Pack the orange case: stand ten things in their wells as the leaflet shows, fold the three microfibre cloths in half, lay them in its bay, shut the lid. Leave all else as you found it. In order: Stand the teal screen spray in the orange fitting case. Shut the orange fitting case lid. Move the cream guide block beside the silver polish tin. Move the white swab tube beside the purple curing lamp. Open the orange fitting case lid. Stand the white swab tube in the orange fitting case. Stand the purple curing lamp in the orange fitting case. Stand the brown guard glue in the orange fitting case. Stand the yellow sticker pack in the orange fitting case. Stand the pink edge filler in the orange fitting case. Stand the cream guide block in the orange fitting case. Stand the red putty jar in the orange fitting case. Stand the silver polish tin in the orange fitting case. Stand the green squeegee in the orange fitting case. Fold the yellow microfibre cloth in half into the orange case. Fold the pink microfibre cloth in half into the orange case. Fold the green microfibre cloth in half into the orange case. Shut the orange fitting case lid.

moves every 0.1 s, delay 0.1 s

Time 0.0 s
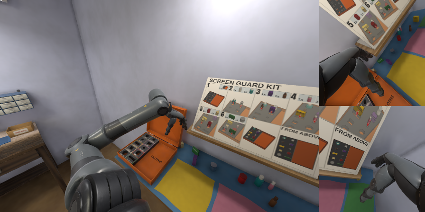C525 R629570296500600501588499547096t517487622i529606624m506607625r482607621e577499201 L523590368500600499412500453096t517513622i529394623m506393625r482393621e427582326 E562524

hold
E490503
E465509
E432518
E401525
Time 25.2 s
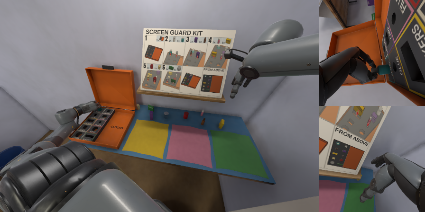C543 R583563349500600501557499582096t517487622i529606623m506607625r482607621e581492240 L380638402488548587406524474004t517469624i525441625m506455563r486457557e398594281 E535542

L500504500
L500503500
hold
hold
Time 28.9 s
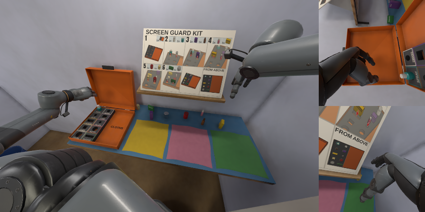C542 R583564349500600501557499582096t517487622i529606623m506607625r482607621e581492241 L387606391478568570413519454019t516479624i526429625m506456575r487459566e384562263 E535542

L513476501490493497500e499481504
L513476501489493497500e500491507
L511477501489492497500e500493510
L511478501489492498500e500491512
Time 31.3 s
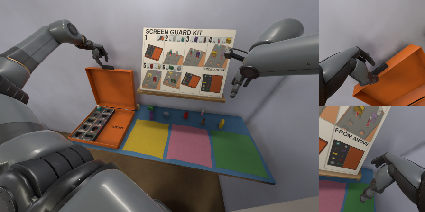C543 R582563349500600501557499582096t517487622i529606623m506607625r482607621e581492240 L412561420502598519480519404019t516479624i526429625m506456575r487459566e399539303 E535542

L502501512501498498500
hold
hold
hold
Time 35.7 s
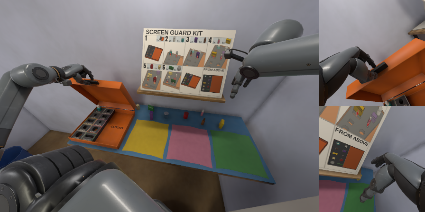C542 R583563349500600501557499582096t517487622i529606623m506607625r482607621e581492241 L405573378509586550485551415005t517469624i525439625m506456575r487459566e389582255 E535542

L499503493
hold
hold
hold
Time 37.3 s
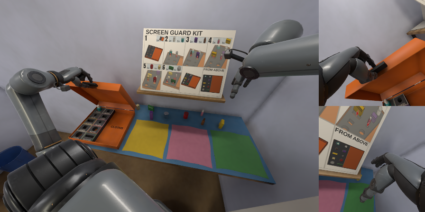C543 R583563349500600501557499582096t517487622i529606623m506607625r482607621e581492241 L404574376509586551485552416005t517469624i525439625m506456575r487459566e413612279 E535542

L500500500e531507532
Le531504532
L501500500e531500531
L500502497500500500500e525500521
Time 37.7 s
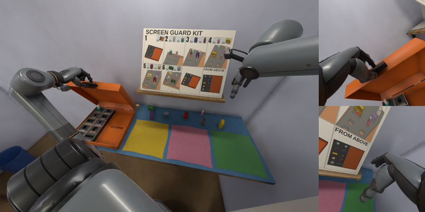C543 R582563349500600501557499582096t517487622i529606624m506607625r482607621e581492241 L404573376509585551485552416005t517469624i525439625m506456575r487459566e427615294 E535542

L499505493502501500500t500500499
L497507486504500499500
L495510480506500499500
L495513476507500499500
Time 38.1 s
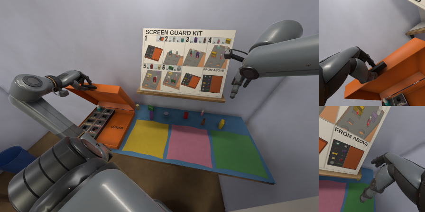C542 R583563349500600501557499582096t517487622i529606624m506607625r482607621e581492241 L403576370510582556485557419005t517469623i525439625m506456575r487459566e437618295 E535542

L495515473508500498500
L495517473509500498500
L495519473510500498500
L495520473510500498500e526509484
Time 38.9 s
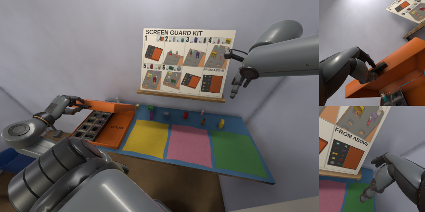C543 R582563349500600501557499582096t517487622i529606623m506607625r482607621e581492240 L399593348514563577489578438006t517470624i525439625m506456575r487459566e457627281 E535542

L496525479510501498500t500497500e519500497
L496526480510501498500e519498507
L496527481509500498500e516496514
L497527482509500498500t500496499e512496513
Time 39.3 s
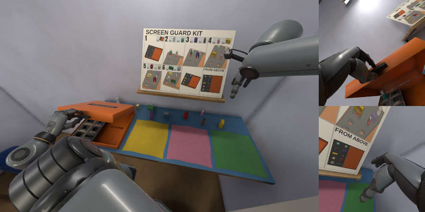C543 R582563349500600501557499582096t517487622i529606623m506607625r482607621e581492241 L397604340515550585491586450006t517470624i525439625m506456575r487459566e465626282 E535542

L498528483509500499500e508497509
L498529484509500499500e504498503
L497529486509501498500e500500498
L498529487510501498500t501497499e498501496
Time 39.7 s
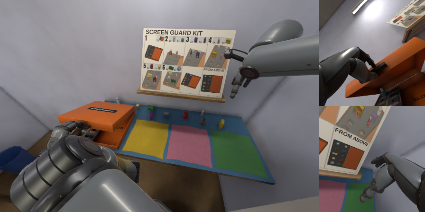C543 R582563349500600501557499582096t517487622i529606623m506607625r482607621e581492240 L396616333517537591493593463005t516469624i525439625m506456575r487459566e468625284 E535542

L498530488509500498500e496502496
L498529489508500498500
L499526491508500499500
L499524493507500499500t501496499
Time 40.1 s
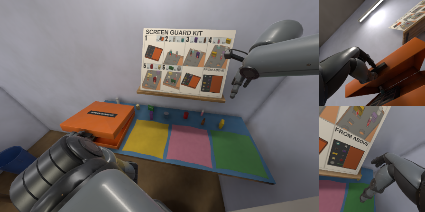C543 R583563349500600501557499582096t517487622i529606623m506607625r482607621e581492240 L395628328517524596496597477006t517470624i525439625m506456575r487459566e466626282 E535542

L499523494506500499500e492503489
L499521495506500499500e492503485
L499520496506500499500e491503488
L500518497505500499500e491502493
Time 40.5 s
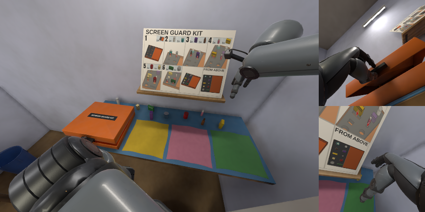C543 R583563349500600501557499582096t517487622i529606623m506607625r482607621e581492240 L395637327518515597497599486005t517469623i525439625m506456575r487459566e463627278 E535542

L500514498504500499500e493501495
L500512498503500499500t500498500e493501494
L500511499502500499500t499501501e494501494
L500510500502500500500t499503501e494501494
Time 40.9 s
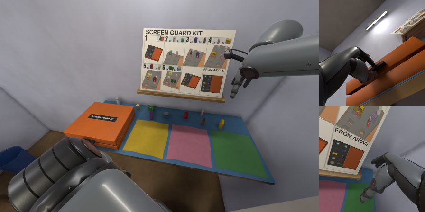C542 R582563349500600501557499582096t517487622i529606623m506607625r482607621e581492241 L395643326518508598499600492004t517466623i525436626m506456575r487459566e459628275 E535542

L500508500502500500500e494501495
L500505500e496500496
Li500504499e499500498
L500501500500500500500
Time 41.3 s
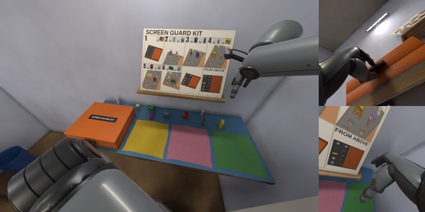C542 R582563349500600501557499582096t517487622i529606623m506607625r482607621e581492241 L395645326518506598499600495006t517469624i525435626m506456575r487459566e457628273 E535542

Li499505499
Li499506498
Lt500506500i500500498
Lt500512500i501493498
Li501492499
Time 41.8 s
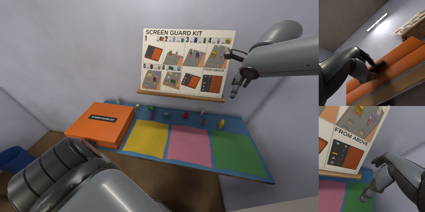C542 R582563349500600501557499582096t517487622i529606623m506607625r482607621e581492241 L395645326518505598499600495009t517471624i525434625m506456575r487459566e457628273 E535542

Li501492500
L500500500i500496501
Li500499501
L499499494
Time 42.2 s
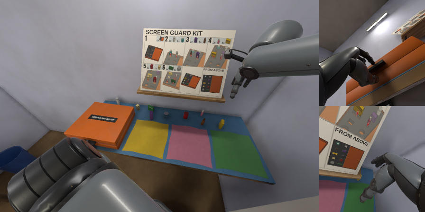C542 R582563349500600501557499582096t517487622i529606624m506607625r482607621e581492241 L395646326518506598499600495023t517481624i526426625m506456575r487459566e457628273 E535542

L497499485
L496497481
L497494482e501501496
L499484487498500500500e508500506
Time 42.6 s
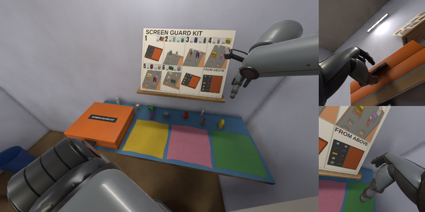C542 R583563349500600501557499582096t517487622i529606623m506607625r482607621e581492241 L394644319518506598499600494023t517481624i526427625m506456575r487459566e457628271 E535542

L503472495495500501500e516498515
L505464500493500502500e518496520
L505462501493500504500e515496520
L504462503493500506500e511497514
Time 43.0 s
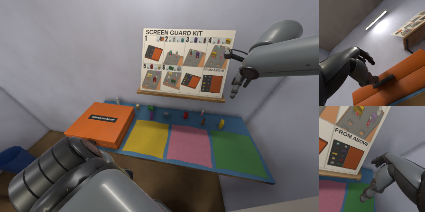C543 R582564349500600501557499582096t517487622i529606623m506607625r482607621e581492240 L395630318517516597495599485023t517481624i526427625m506456575r487459566e464627278 E535542

L504463507493500507500e508497511
L504468509494500507500e505497511
L503473510495499507500e503498509
L502480509496499505500e502499506
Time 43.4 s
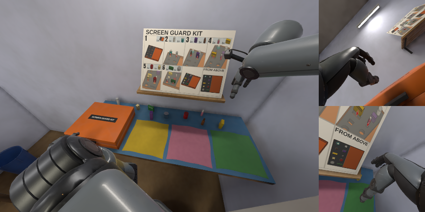C542 R582563349500600501557499582096t517487622i529606624m506607625r482607621e581492241 L397616321514528595485595474023t517481624i526427625m506456575r487459566e466626282 E535542

L502485507498500504500
L501491504
hold
L500500500500500500500
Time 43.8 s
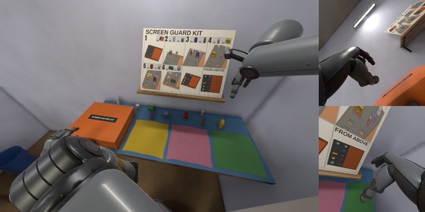C542 R582563349500600501557499582096t517487622i529606624m506607625r482607621e581492241 L397612323513531594482594472023t517481624i526427625m506456575r487459566e467626283 E535542

hold
L500500500
L500499500
L498497501500500501500
L495493502500499504500e495501496
L492488504499499507500e492502492
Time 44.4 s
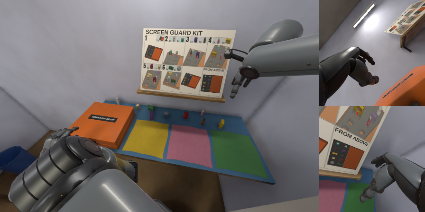C543 R582563349500600501557499582096t517487622i529606624m506607625r482607621e581492241 L396611324512531594480594472023t517481624i526427625m506456575r487459566e466626283 E535542

L490483506499499509500e488503490
L488478508500498510500e485504488
L489474510500498512500e482504485
L491470513500499515500e479503482
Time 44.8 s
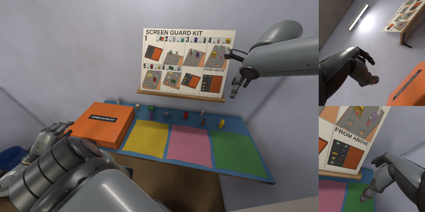C543 R582563349500600501557499582096t517487622i529606623m506607625r482607621e581492241 L391602327505534594465589470023t517481624i526427625m506456575r487459566e459628277 E535542

L494467515500500516500e476502479
L498466518500500517500e475501477
L504464521501501518500e474499474
L511465523501502517500e472497472
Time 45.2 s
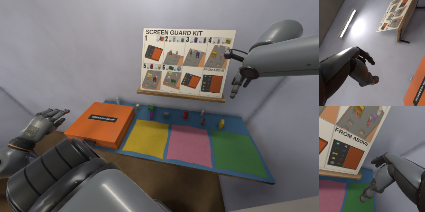C542 R583563349500600501557499582096t517487622i529606623m506607625r482607621e581492241 L390587335497534594443577470023t517481624i526427625m506456575r487459566e448628267 E535542

L518466525502503517500e471495470
L525467527504504516500e469492470
L531468528506505514500e468488469
L537469528508506512500e466484469
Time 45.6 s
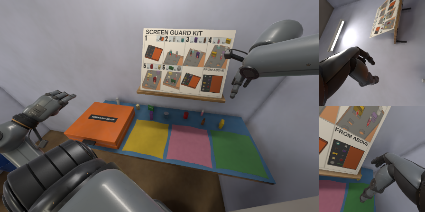C543 R582563349500600501557499582096t517487622i529606623m506607625r482607621e581492241 L401572347495529596425562477023t517481624i526427625m506456575r487459566e434624253 E535542

L542472527508506508500e465480471
L546478525507505504500e464476473
L546486523505504500500e464472475
L542494522503503496500e465468479
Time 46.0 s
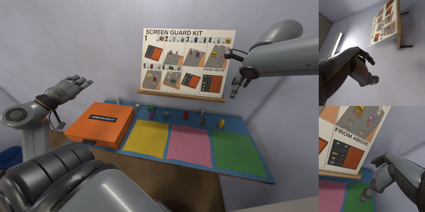C542 R582563349500600501557499582096t517487622i529606623m506607625r482607621e581492241 L418563357500521598419558488023t517481624i526427625m506456575r487459566e422616244 E535542

L534502521499500494500e467467485
L526509521496496493500e469467491
L518515521493493492500e472469497
L510521520490491493500e474470502
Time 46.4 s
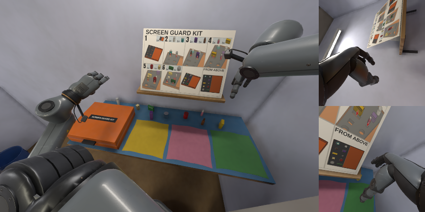C542 R583563349500600501557499582096t517487622i529606623m506607625r482607621e581492241 L432567368499526596427566481023t517481624i526427625m506456575r487459566e403599237 E535542

L504527519488490495500e476471506
L501532517487489497500e479473510
L499536514485489499500e481474512
L497537509484489501500e484476512
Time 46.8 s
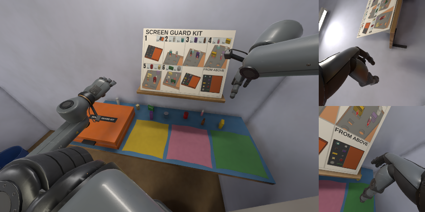C542 R582563349500600501557499582096t517487622i529606624m506607625r482607621e581492241 L433582375486546588435563457023t517481624i526427625m506456575r487459566e394587241 E535542

L496539504483490503500e487478513
L495538501484491504500e488480512
L495535498485492505500e490482512
L495530496487494505500
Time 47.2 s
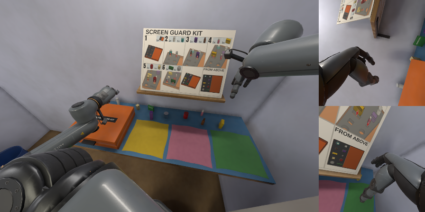C542 R582563349500600501557499582096t517487622i529606624m506607625r482607621e581492241 L430598375474562574439549437023t517481624i526427625m506456575r487459566e390580244 E535542

L496525494489495504500
L497519494492496503500
L498512496495498503500e498495504
L499506498497499502500e499499502
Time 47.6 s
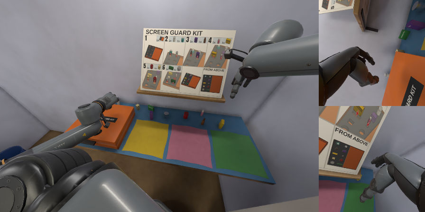C542 R582563349500600501557499582096t517487622i529606623m506607625r482607621e581492241 L428609372465571561441534427023t517481624i526427625m506456575r487459566e387574248 E535542

hold
hold
hold
L506503500500499501500e503509504
L513507501499497502500e505519509
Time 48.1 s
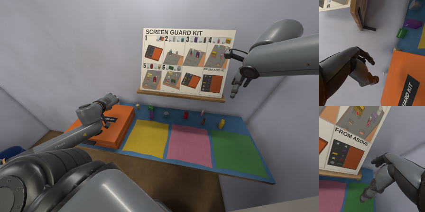C542 R582563349500600501557499582096t517487622i529606623m506607625r482607621e581492241 L428609372464571560442533426023t517481624i526427625m506456575r487459566e387575249 E535542

L520511502498495504500e505521518
L524514503497494505500
L527516505497494506500
L528517507497493506500
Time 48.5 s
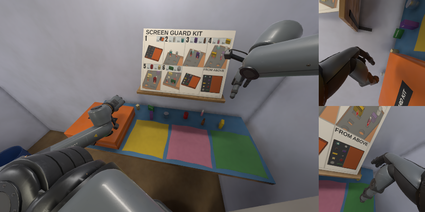C542 R583564349500600501557499582096t517487622i529606623m506607625r482607621e581492241 L437615373455570555445527421023t517481624i526427625m506456575r487459566e390584260 E535542

L528517509497493506500
L527517510497493507500
L526517511497492507500
L524516513497493506500
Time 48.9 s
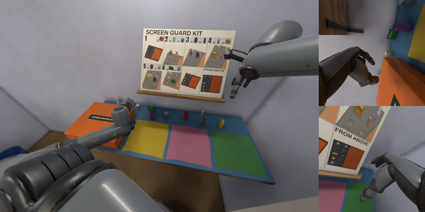C542 R583564349500600501557499582096t517487622i529606624m506607625r482607621e581492241 L448623377442567546452518414023t517481624i526427625m506456575r487459566e396592280 E535542

L522516514498495504500
L521517515499497502500
L520518517499499501500
L519518520
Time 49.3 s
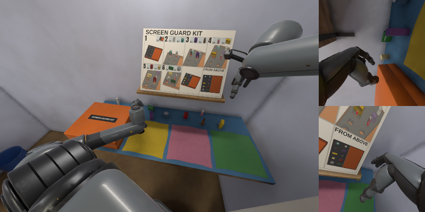C543 R582564349500600501557499582096t517487622i529606623m506607625r482607621e581492241 L457630383435564540458513410023t517481624i526427625m506456575r487459566e406600292 E535542

L518517523
L515515524e518506518
L509512525
L503509526
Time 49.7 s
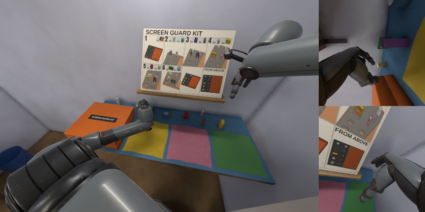C543 R582564349500600501557499582096t517487622i529606623m506607625r482607621e581492240 L464636392434564540458512410023t517481624i526427625m506456575r487459566e413603298 E535542

L499506524
L497503521
L496502516
L496501511
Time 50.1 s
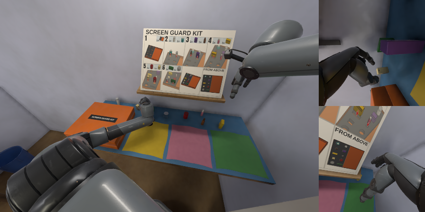C543 R582563349500600501557499582096t517487622i529606623m506607625r482607621e581492240 L464639404435564540458513410023t517481624i526427625m506456575r487459566e419603304 E535542

L497500505
hold
hold
hold
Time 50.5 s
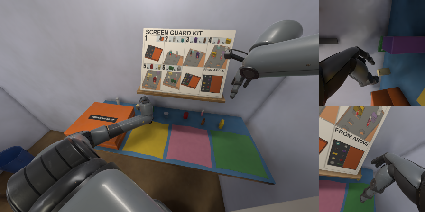C543 R582563349500600501557499582096t517487622i529606624m506607625r482607621e581492241 L463640406435564540457513410023t517481624i526427625m506456575r487459566e419603304 E535542

L498501503
L496503506
L492505508
L490507510
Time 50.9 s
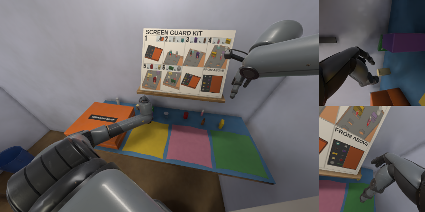C543 R582563349500600501557499582096t517487622i529606623m506607625r482607621e581492241 L461641408435564540457513410023t517481624i526427625m506456575r487459566e419603304 E535542

L489509510
L490510509
L491510507
L493509505
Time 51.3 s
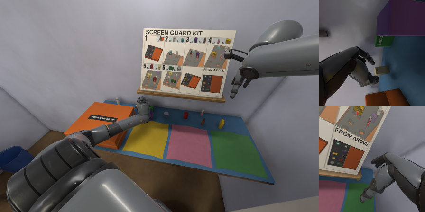C543 R582563349500600501557499582096t517487622i529606623m506607625r482607621e581492240 L457645412435564540457513410023t517481624i526427625m506456575r487459566e419603305 E535542

L495507503
L497505502
L499502501
hold
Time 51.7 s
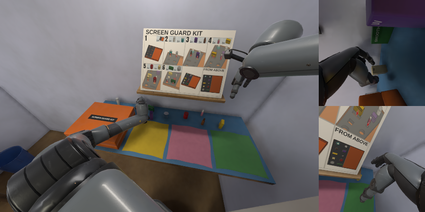C543 R582563349500600501557499582096t517487622i529606624m506607625r482607621e581492241 L455647413435564540457513410023t517481624i526427625m506456575r487459566e419603305 E535542

hold
Lt500496500i500503500
Lt500494500i499505500
Li499505500
L500500500t500495500i499505500
Lt500496500i499506500
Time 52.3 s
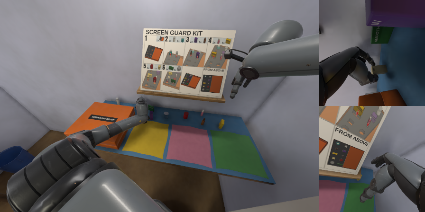C543 R582563349500600501557499582096t517487622i529606623m506607625r482607621e581492241 L455647413435564540457513410014t517475624i525432625m506456575r487459566e419603305 E535542

Lt500496500i499506500
Lt500496500i499506500
Lt501498499i500503499m500500499
Lt501494498i500506497m500500497r500500498
